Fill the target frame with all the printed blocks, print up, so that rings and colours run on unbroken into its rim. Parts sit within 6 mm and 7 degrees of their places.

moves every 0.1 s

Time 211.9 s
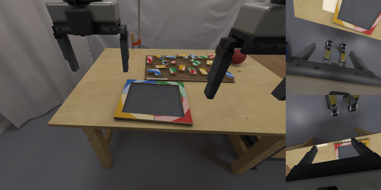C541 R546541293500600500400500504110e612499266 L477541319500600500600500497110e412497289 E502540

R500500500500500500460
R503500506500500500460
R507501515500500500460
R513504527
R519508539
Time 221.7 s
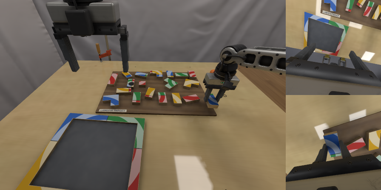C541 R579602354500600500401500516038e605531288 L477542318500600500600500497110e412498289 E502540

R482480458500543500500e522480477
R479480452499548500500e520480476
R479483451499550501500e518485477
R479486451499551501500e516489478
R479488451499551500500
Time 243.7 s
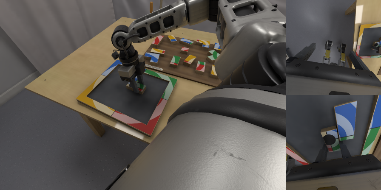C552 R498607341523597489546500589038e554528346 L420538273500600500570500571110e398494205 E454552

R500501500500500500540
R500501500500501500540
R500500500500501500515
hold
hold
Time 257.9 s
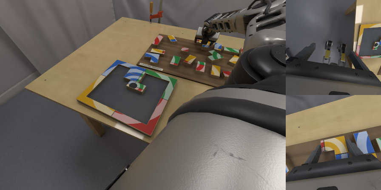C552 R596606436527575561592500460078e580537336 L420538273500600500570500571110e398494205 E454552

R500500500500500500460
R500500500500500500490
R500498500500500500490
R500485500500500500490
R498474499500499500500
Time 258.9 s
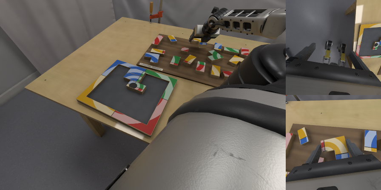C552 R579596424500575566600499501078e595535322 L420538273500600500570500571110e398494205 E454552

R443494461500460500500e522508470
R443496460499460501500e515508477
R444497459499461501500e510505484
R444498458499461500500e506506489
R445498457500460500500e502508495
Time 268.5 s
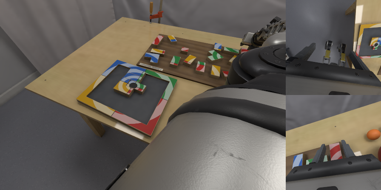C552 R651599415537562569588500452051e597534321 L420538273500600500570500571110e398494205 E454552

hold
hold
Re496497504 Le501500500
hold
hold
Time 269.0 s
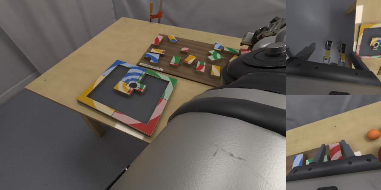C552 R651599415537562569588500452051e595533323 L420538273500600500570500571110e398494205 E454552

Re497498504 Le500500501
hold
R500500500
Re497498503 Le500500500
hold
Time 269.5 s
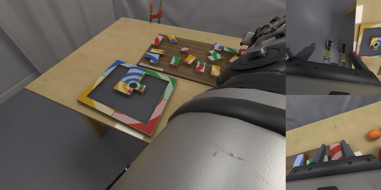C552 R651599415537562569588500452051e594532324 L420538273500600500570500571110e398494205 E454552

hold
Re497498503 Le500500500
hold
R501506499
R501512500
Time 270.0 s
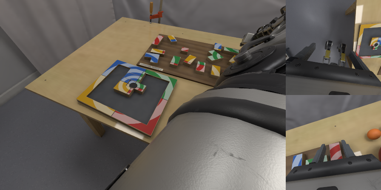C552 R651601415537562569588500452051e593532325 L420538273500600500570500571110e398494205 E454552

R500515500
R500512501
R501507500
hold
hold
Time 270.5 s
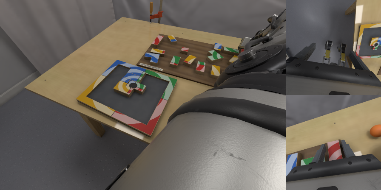C552 R651605415537562569588500452051e591537327 L420538273500600500570500571110e398494205 E454552

hold
R500500500500500500460
R500500500500500500460
R500500500500500500460
R500500500500500500490
R500495500500500500490
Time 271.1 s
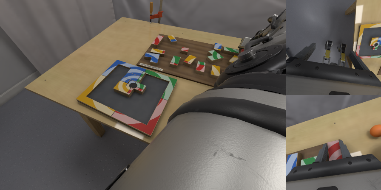C552 R651605415537562569588500452038e591537327 L420538273500600500570500571110e398494205 E454552

R500483500500500500490
R500474498500501500500
R496480496500503500500
R492491495500505500500
R489498495500506500500
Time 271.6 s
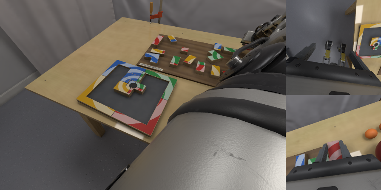C552 R649597413540562567586500449038e592526325 L420538273500600500570500571110e398494205 E454552

R489499495500506500500
R488499493500507500500
R486498491500509500500
R483498489500510500500e472480517
R482499488500511500500e472483515
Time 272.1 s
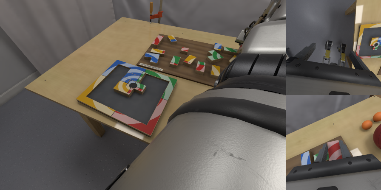C552 R642596409550562561577500437038e581515332 L420538273500600500570500571110e398494205 E454552

R483499488499511500500
R483499488499511500500
R483499489500510500500e469492513
R485499489500510500500e473494510
R487498490499509500500e471495509
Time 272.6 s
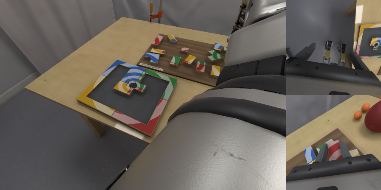C552 R633595403561562550564500423038e565509339 L420538273500600500570500571110e398494205 E454552

R487498491500508500500e469499510
R487499491500508500500e466502510
R487499490500509500500
R486499490499509500500
R486499490499508500500e460512508
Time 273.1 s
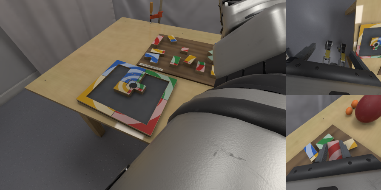C552 R626595398568562540551500414038e546512344 L420538273500600500570500571110e398494205 E454552

R484499491501509500500e478499501
R480498487501513500500e497482494
R476499482500516501500e508476491
R474499480499516501500e512477491
R471499478500518500500e513481492
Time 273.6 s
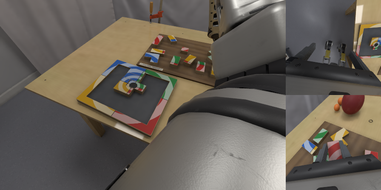C552 R616594392574562525532500405038e543505342 L420538273500600500570500571110e398494205 E454552

R459499472500525500500e517485492
R448498465500531502500e522488491
R442495463500533508500e525488490
R440494463502534513500
R439494464504534515500e521489489
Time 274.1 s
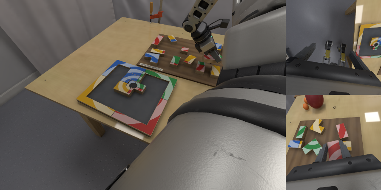C552 R588592373570570484477501403038e553497337 L420538273500600500570500571110e398494205 E454552

R438495464505534514500
R439497465505534510500
R439499466503534506500e507500498
R439502465500534501500e507509504
R439505465497535498500e502515509
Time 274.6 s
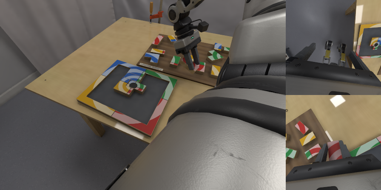C552 R555590355540580455426500433038e558495335 L420538273500600500570500571110e398494205 E454552

R439508464492535495500e497523513
R439509464488535494500e498532516
R439510465485534495500e502539516
R438510466486534497500e503534512
R437509468492535499500e508524506
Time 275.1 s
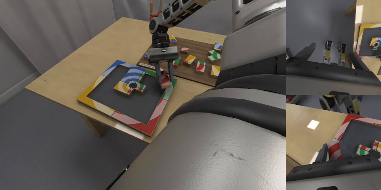C552 R522595336509564424401499487038e557511342 L420538273500600500570500571110e398494205 E454552

R436508470497535499500e516519501
R439507472500534500500e515513499
R446507476500530500500e510508499
R459504483501523500500e508507499
R474504490500516500500e508507499
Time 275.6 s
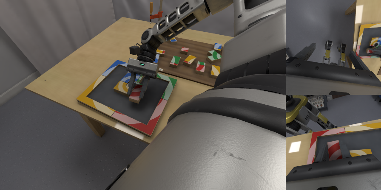C552 R493597322470562428408500539038e562517343 L420538273500600500570500571110e398494205 E454552

R487503496e505506500
R496502500500503500500
R500501501
hold
hold
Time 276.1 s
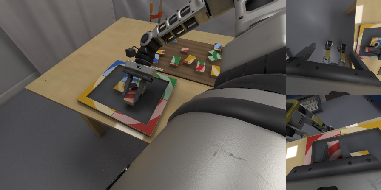C552 R490598321464562430411500546038e563519343 L420538273500600500570500571110e398494205 E454552

R500502500
R499504500
R499507500501501500500
R500509500
R500510499
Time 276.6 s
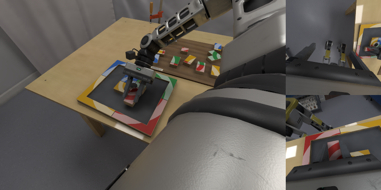C552 R490601321464563431411500546038e562520343 L420538273500600500570500571110e398494205 E454552

R500510500
R499508502
R499506503
R499504502
R500502501
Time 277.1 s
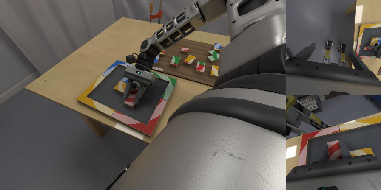C552 R489605321464562431411500546038e560521344 L420538273500600500570500571110e398494205 E454552

R500502501
hold
hold
R500500500500500500500
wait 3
R500500500500500500540
R500500500500500500540
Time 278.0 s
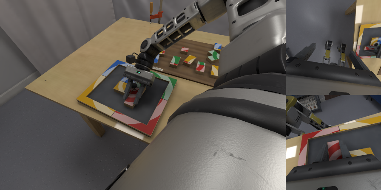C552 R489605321464562430411500546052e560521344 L420538273500600500570500571110e398494205 E454552

R500500500500500500540
R500500500500500500523
hold
hold
hold
hold
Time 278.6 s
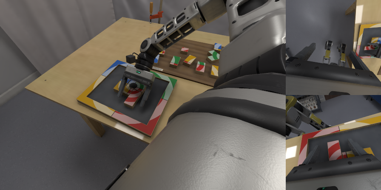C552 R489605321464562430411500546091e560521344 L420538273500600500570500571110e398494205 E454552

R500495500
R500481500501500499500
R502473505502499499500
R506480516505499497500
R512492530510498495500
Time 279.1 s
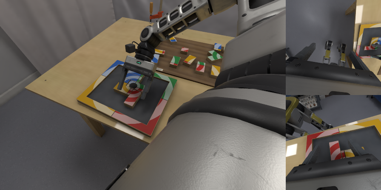C552 R491596326466567434411500545091e563517342 L420538273500600500570500571110e398494205 E454552

R518497546516497492500
R522497557519497491500
R524497561521497490500
R524499562521496490500
R524501563522496490500e486485499
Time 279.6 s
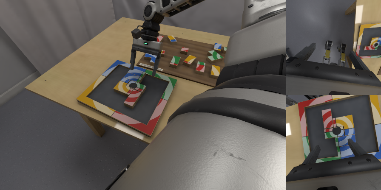C552 R503595356483590460408500540091e562509340 L420538273500600500570500571110e398494205 E454552

R524503563522496490500e485487500
R524503564522496491500e486492501
R524505564522496491500e486496502
R524507564523496492500e486499503
R523508563523496492500
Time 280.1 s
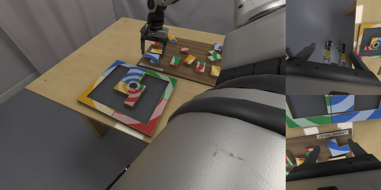C552 R516597390499600499406500534091e555506341 L420538273500600500570500571110e398494205 E454552

R522509560522496492500
R519509553519497494500
R514507540514498496500
R509505525509498497500
R503502511505499498500
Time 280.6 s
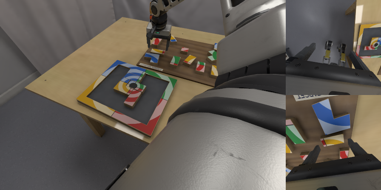C552 R524600410508597523405500530091e550510343 L420538273500600500570500571110e398494205 E454552

R500501503
hold
hold
R501507499
R501512498500499500500
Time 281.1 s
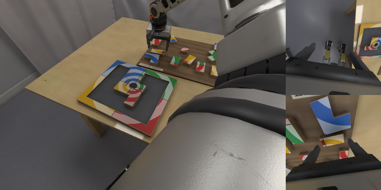C552 R524602411508597525405501530091e549510344 L420538273500600500570500571110e398494205 E454552

R501513499
R500509500
R500505500
hold
hold
R500500500500500501460
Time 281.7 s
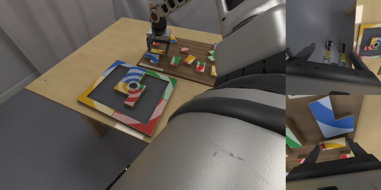C552 R524606411508597525404500529091e548512344 L420538273500600500570500571110e398494205 E454552

R500500500500500501460
R500500500500500500460
R499499500500500500490
R500497500500500500490
R500485500500500500490
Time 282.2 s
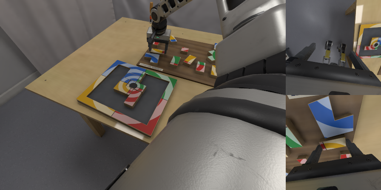C552 R524605411507597525404500529078e549512344 L420538273500600500570500571110e398494205 E454552

R499474498
R493477489500501500500
R487488477500502500500e497478492
R478492462500503500500
R471491450500503500500e496473488
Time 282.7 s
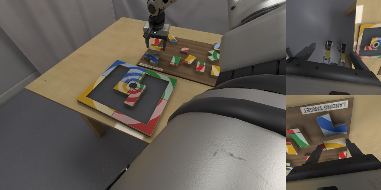C552 R518596401508597525405499532078e549501340 L420538273500600500570500571110e398494205 E454552

R468492444499503499500e504484491
R467495443499504500500e504492495
R467497444499504500500e502499499
R466498444500503500500e497502502
R467501444500504500500e490505504
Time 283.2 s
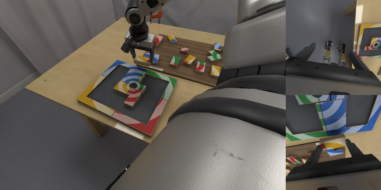C552 R501593372510596524407500537078e549497338 L420538273500600500570500571110e398494205 E454552

R467503444500504501500e483507506
R467505444499504501500e474507506
R467506444499504500500e467508506
R468508446499503500500e464513505
R471509451500503500500e461511502
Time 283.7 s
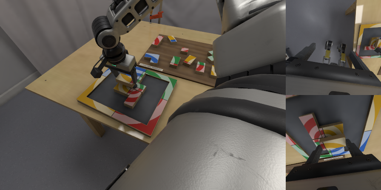C552 R483596342512596524410500543078e535501341 L420538273500600500570500571110e398494205 E454552

R478508462e467510500
R485506474499502501500e480511501
R493503487e493509502
R498501496
hold
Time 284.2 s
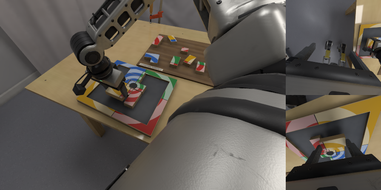C552 R476598330512597523411500546078e525505341 L420538273500600500570500571110e398494205 E454552

hold
R500503501
R500505501
R500508501
R500509501
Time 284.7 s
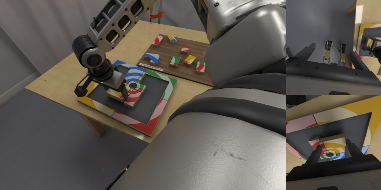C552 R476601330512597523411500546078e524506341 L420538273500600500570500571110e398494205 E454552

R500509500501500500500e496508502
R500509500e497508502
R501506500500500500500e500505502
R503503501
hold
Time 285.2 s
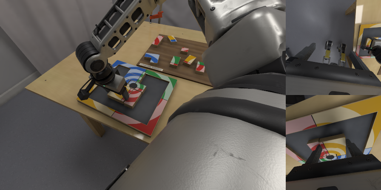C552 R477604331512596524411500546078e523509342 L420538273500600500570500571110e398494205 E454552

hold
hold
R500500500500500500513
hold
hold
hold
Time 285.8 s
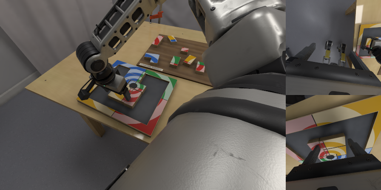C552 R477604331512596523411500546091e524509342 L420538273500600500570500571110e398494205 E454552

R500498500
R500490500
R502482501500501500500
R512485504499504500500
R526492508499509501500
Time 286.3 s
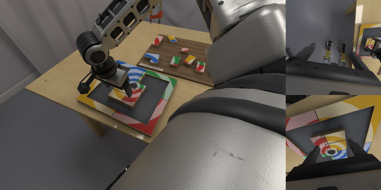C552 R481599332513597522413500549091e528506342 L420538273500600500570500571110e398494205 E454552

R543495515498516502500
R555494519497521502500
R561495520497523502500
R561496519497523502500
R554497517498521502500
